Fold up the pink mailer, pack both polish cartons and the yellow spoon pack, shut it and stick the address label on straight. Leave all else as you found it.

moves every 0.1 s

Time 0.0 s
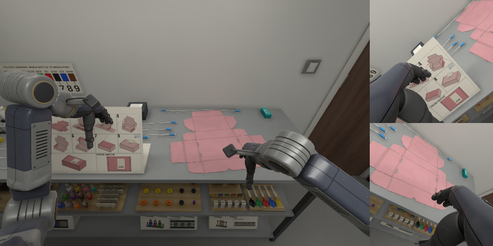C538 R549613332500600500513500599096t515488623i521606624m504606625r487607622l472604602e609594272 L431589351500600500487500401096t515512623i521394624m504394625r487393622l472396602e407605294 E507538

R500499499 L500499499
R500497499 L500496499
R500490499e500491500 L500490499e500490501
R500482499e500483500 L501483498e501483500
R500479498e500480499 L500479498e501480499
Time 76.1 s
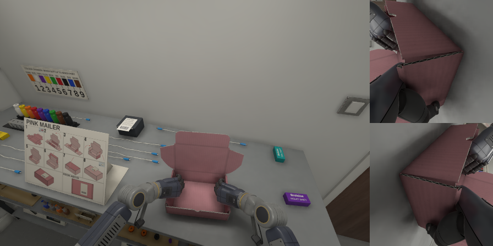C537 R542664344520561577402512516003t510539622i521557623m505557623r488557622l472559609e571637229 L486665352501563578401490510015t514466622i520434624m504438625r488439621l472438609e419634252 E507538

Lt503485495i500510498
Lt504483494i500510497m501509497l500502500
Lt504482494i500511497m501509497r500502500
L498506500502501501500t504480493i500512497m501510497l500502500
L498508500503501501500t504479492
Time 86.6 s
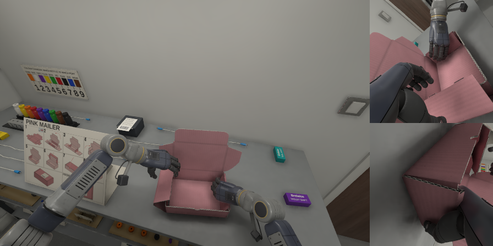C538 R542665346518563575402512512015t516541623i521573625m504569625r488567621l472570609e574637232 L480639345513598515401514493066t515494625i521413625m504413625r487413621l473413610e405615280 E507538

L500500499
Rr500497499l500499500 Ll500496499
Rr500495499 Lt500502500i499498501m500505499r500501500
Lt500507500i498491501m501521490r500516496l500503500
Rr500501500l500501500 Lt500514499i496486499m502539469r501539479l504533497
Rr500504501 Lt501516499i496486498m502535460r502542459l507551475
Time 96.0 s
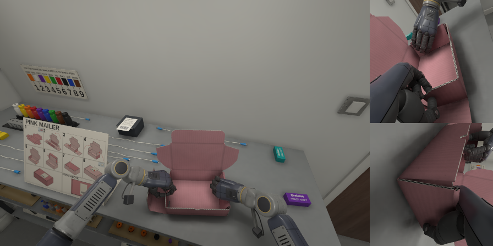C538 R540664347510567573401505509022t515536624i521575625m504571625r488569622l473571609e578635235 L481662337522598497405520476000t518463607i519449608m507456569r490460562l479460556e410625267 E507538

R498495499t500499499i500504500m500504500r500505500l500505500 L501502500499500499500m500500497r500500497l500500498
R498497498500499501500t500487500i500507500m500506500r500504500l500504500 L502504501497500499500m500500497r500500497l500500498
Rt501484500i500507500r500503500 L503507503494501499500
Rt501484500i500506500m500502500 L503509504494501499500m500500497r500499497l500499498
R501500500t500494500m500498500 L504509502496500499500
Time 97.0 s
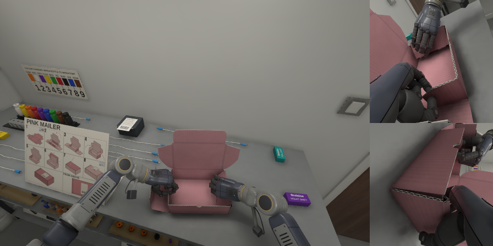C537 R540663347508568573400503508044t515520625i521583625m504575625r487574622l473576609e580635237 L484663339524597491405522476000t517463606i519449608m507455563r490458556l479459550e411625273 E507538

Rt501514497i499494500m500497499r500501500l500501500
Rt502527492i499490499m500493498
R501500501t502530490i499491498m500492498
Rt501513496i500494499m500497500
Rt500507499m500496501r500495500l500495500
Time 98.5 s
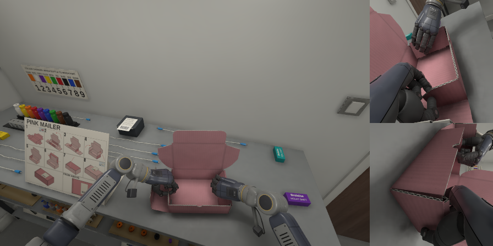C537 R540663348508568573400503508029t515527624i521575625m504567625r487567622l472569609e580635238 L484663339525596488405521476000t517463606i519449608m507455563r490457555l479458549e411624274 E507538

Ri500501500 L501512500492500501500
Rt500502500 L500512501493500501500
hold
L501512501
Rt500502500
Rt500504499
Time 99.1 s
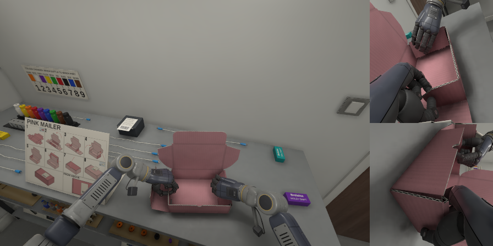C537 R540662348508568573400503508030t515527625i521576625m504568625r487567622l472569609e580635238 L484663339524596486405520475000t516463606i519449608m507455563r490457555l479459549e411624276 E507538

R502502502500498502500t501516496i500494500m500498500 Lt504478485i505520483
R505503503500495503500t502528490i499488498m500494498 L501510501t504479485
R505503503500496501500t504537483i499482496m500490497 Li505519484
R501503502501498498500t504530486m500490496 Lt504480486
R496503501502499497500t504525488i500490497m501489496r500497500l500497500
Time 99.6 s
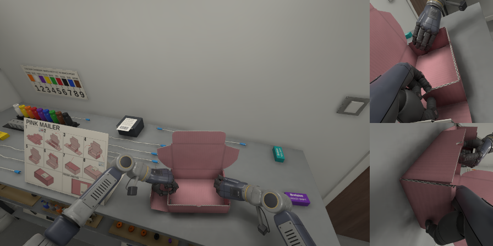C537 R542664349505567574400504504004t515543620i520562623m504562624r487567622l472569609e581633239 L484663339524596486405520475000t516463606i519449608m507455563r490457555l479459548e411623276 E507538

R494503500502500496500t504522490i500493498m501489496
R494504501502500496500i500492498r500497500l500496500
R495506501502499497500t504524489m500489496r500497500l500497500
R495507501502499498500t505525488 Li505518485
R495508502501499498500
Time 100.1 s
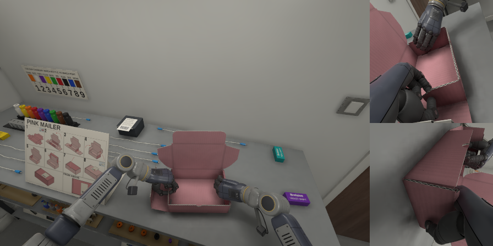C537 R543664349509563577400509504003t515542621i520561623m504560624r487562622l472564609e580634238 L484663340524596486405520475000t516463606i519449608m507455563r490457555l479459549e411623277 E507538

R495508503501499498500
Rt505526486i500491497m501492497
hold
hold
R496511502502499498500
R496514501504499495500
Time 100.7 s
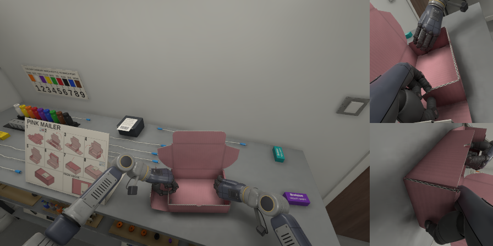C537 R543664349510562578401510504003t515542621i521561623m505561624r487562622l472564609e580634237 L484663340524596486405520475000t516463606i519449608m507455563r490457555l479459549e411623277 E507538

R495516501505498493500
R495519502506497491500
R495521502507497490500
R496522502507497491500
hold
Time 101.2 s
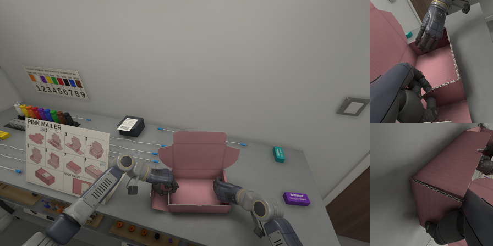C537 R543664349518555581403524506004t514541622i520561623m505559624r487562622l472564609e576636236 L484663340524596486405520475000t516463606i519449608m507455563r490457555l479458549e412623277 E507538

R496521503
R497520503505495499500t506528485 L502510500
R497520503
hold
hold
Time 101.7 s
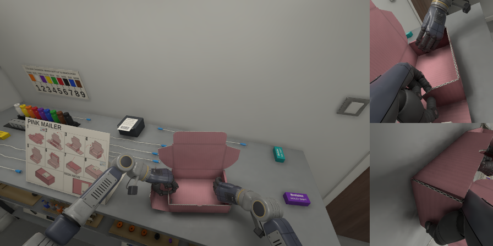C537 R543665349519555581404526505004t513541622i520561623m505559624r487562622l472564609e576636236 L484663340524596486405520474000t516463606i519449608m507455563r490457555l479458549e412623277 E507538

R497522503506496497500
R497524503507495496500
hold
R497523503
R502502503500500501500 L502502503500500500500
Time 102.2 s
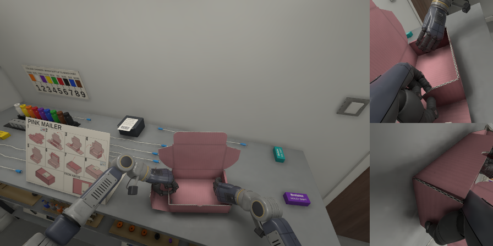C537 R544665349521555581405529504005t513541622i520562623m505559624r487562622l472564609e576636236 L484663340524596486405520474000t516463606i519449608m507455563r490457555l478458549e412623277 E507538

hold
R501504504t506529485i500488496m500490496r500498500l500498500
hold
hold
hold
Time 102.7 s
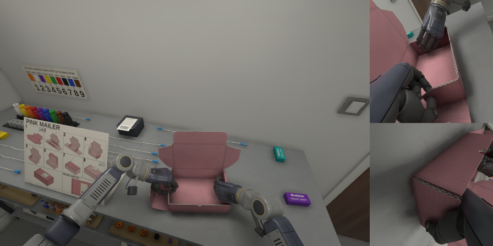C537 R543664348520556581404528504004t514542622i520563623m504560625r488560622l472562609e576636235 L484663340524596487406520474000t516463606i519449608m507455562r490457556l478458550e412624275 E507538

L501502499
R499504500501500503500t502516493i500493498m500494498
R498503501500500509500t500501500i500499500m500499500
R497502501498500514500t500499500i500502500m500501500r500502500l500502500
R497500501495500514500t501499499i500504500m500503500r500503500l500503500
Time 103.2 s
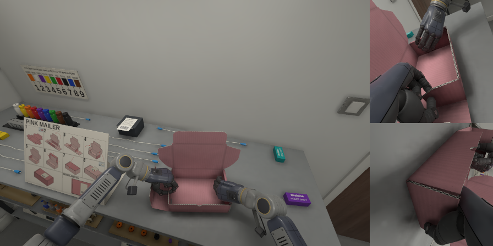C537 R542664348512561578401514505009t513537623i520563623m504560625r488561622l472563609e577635235 L484663340524596486406520474000t516463606i519449608m507455562r490457556l478458550e411624275 E507538

R497498501494500511500t501499499i500505500m500505500r500505500l500505500
R497498501496500508500t501492500i500508501m500508500r500509500l500509500
R498499500499499505500t501487501i500508502m500508501r500509500l500509500
R499499499500499502500t501486501i500505502
Rt501491501i500500501m500503500
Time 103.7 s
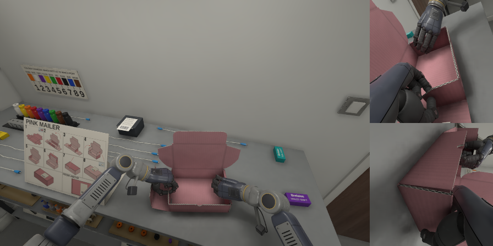C537 R541664348505566575400504504034t515523624i520573625m504570626r487571622l472573609e580634237 L484663339524596486406520474000t516463606i519449608m507455562r490457556l478458550e411624274 E507538

Rt500497501
Rt500501501
Rt500502500
Rt500501500
R500501499i501500500
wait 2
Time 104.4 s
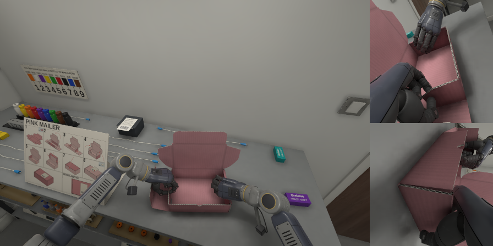C537 R541664348505566575400504504034t515522625i521571625m504571625r487572622l472574609e580634237 L484663339524596486406520474000t516463606i519449608m507455562r490457556l478458550e411624274 E507538

hold
R502500499500500499500t500505500i500495500m500496500r500495500l500495500 Lt502489494i502511493
R503500499499500498500 L500500498t500499499i500501499
Rt500505500i500495500m500496500r500495500l500495500 L500492499t500501500i500499500
R501500499t500505500i500495500m500496500r500495500l500495500 L501482499t500503500i499497501
Rt500505500i500495500m500496500r500495500l500495500 L500474501504501501500t500504500i500496500
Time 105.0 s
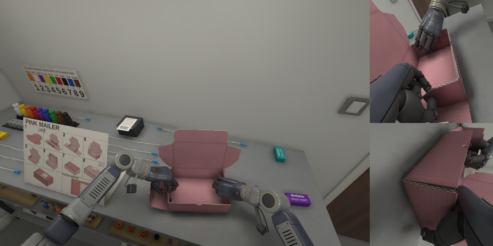C538 R542664348506567574400506504022t515528625i521565625m504566625r487566622l472568609e581634237 L484659339524596486405520474000t516464606i519448609m507455562r490457556l478458550e411623275 E507538

Rt500505500i500495500m500496500r500495500l500495500 L499471503510501503500t500507500i499490500m500500502r500501502l500501501
Rt500505500i500494500m500496500r500495500l500494500 L498475507516502504500t500513501i498486499m500501506r500502504l501502503e491493501
Rt500505500i500499500m500496500r500495500l500495500 L498480509520503505500t500509501r500504505l501502506
Rt500505500m500496501r500495500l501494500 L498483509522502506500t500504500m500500506r500502506l501501504
Rt500505500m500496501r500495500l501494500 L497484509523502505500t501500499i500499500m500500506r500500504l500501505
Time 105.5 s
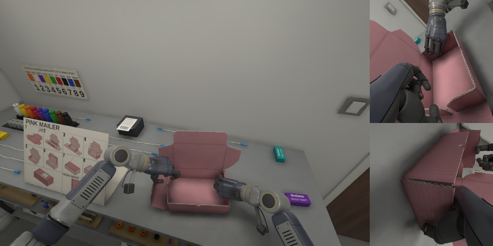C538 R542664348506567574400506504010t515536625i521561626m504560625r487558622l472559609e581634237 L483646345516598515403518484017t516476607i517433608m507456569r490460561l479460555e407620274 E507538

Rt500505500m500495500r500494500l500494500 L498484509522503505500r500499503l500500504
Rt500502499i500498499m500499499r500499499l500498500 L498486509521503506500t501499500m500500503r500500502
Rt501516494i499491497m500496497r501496498 L498488507518502505500t500498500r500500502
Rt503529486i499485494m500493496r501495498 L498490505514501503500t500498500
Rt505537480i499482492m500490495r501495498 L499494503508501502500r500500501
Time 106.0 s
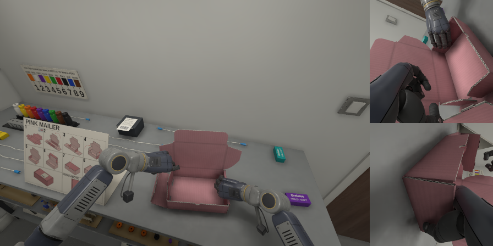C538 R542664348506567574400506503004t516539624i521558625m504558625r488556622l472555609e581634237 L481639351509587549401514494014t517474606i517433608m507456574r490459565l478460559e406622270 E507538

R500499499t504535481r501494498l500499499 Le497498501
Rt504534482r501494497 L501500499
hold
Rl501498500
hold
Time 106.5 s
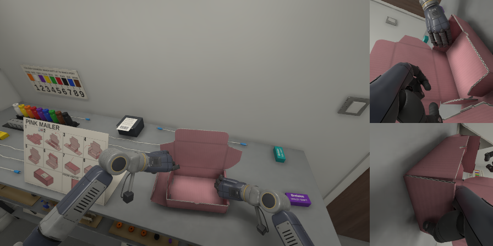C538 R542664348507567574400506504003t516539624i522558624m504557625r488555622l472555609e581634237 L481638351509586551401513495014t517473606i517433608m507456574r490460565l478460559e406622270 E507538

hold
R500499499r500495498l500500499
hold
hold
Lt500500501i500499502m499500501
Lt501506509i499491511m499499512r499500504l501501501
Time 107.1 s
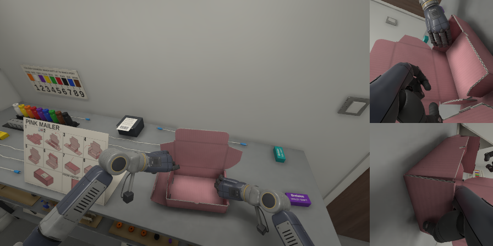C538 R542664348507567574400506504003t516539624i522558624m504557625r487555622l473555608e581634237 L481638351509586550401513495014t517473606i517433608m506456574r490460565l478460559e406622270 E507538

Lt500519517i500477517m498486535r499499525l502504513
Lt499531516i502469514m498463547r497474551l499491538
Lt500530508i504475505m498443537r495447551l493460547
Lt498520500m500458516r498437528l492433527
Lt498509498i502494498m500475501r501464507l493446505
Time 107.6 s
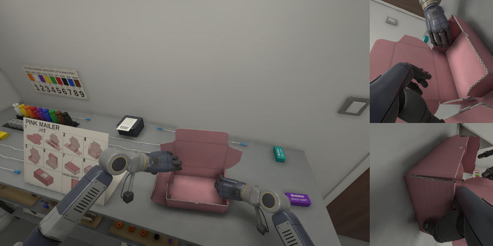C538 R542664348507567574400506504003t516539624i522558624m504557625r487555622l473555608e581634237 L481638351509586550401513495091t517509624i520399626m504405626r486413624l473425610e406622270 E507538

Rt502534482m501491496 Lm500488499r502482498l499476495
Lr501492498l501493497
Ll501497498
Li501497499l500496498
hold
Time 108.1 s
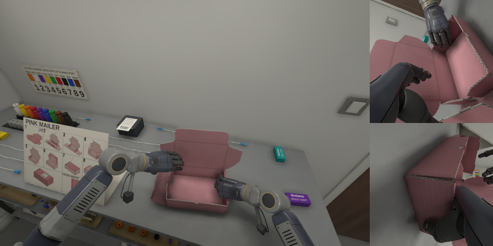C538 R542664348507567574400506504003t516539624i522558624m504557625r487555622l473555608e581634237 L481638351509586550401513495096t515512623i521397625m504394625r488393621l472396602e406622270 E507538

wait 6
Rt502533482i498482492r501494497
hold
hold
hold
hold
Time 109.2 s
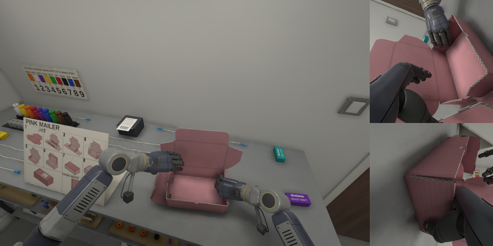C538 R542664348507567574400506503003t516539624i521558624m504557625r487555621l473555608e581634237 L481638351509586550401513495096t515512623i521396625m504394625r488393621l472395602e406622270 E507538

hold
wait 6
L482500500501499500500t500494501i500502500m500503500r500503500l500502501
L463500502501498500500t500485501i500511500m500511500r500512500l500508504
L452499504501498501500t500485501i500511500m500512500r500513500l500508504
L447499506501498501500t500487500i500509499m500512500r500512500e487493484
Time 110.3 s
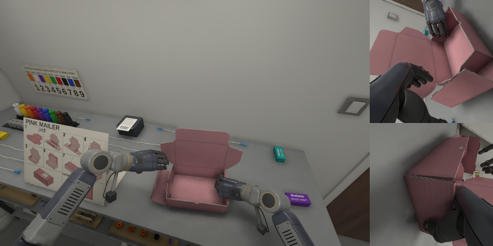C538 R542664348507567574400506503003t516539624i521558624m504557625r487555621l473555608e581634238 L464638353507585552401512492076t515497624i521408626m504405625r488405621l472403606e403622264 E507538

R499499499 L446500506501497501500t500487500i500510499m500512500r500513500l501506503e487493485
L450503505501497500500t500487500i500512500m500512500r500513500l501512503e492496486
L468516503502498497500t500492500i500512500m500512500r500512500l500512503e503506486
L489528501502499493500t500496500i500505500m500505500r500505500
L509528499502500492500i500504500m500505500r500504500l500504500
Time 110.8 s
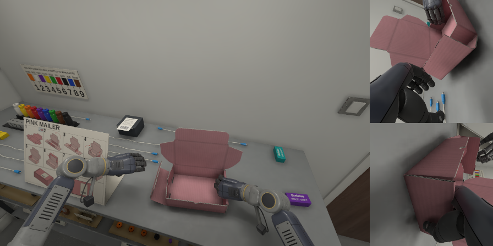C538 R542664348507567574400506504003t516540624i521558624m504557625r487555621l473555608e581634238 L447645356510583555402518489049t515484624i521421625m504420625r488421621l472416610e403623255 E507538

L521521497502500493500t500498500m500501500l500505500
L524513496503499491500t501488498i500507499m500503499
L523507497503499487500t500497500i500502500m500501500
Rt501533483i499481492l499500501 L522504496503499485500t500502500i500499500m500501500
L521503497504499483500
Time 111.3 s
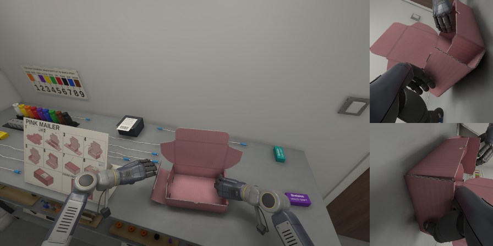C538 R542664348507567574400506504003t516539624i521558625m504557625r487555621l472555609e581634238 L461652354529575560410542490042t515481624i521425625m504422625r488423621l472421610e416632249 E507538

Rl501499500 L521503497504500483500m500501500
L521504497503501483500e520507497
L521504497502502483500e515505500
L521504497501502483500e512504503
L519503498501503486500
